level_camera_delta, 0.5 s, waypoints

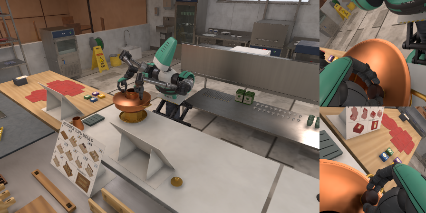R -322 752 1662, 0 100 0, -94 0 33, 25, tips 14 28 124, 24 66 125, 6 68 125, -10 43 56, -22 42 51. L -153 751 1537, 0 100 0, 19 0 -98, 23, tips 16 -27 124, 24 -63 125, 7 -67 125, -10 -43 56, -22 -42 51. Base. Camera 981, 0 48 88, 100 0 0

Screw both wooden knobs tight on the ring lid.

R499498501500460500510t500494501i500506500m501506500r500500500l500500500 L498498500499460499509t500506500i500494500m500495500r500500500l500500500 B500500500
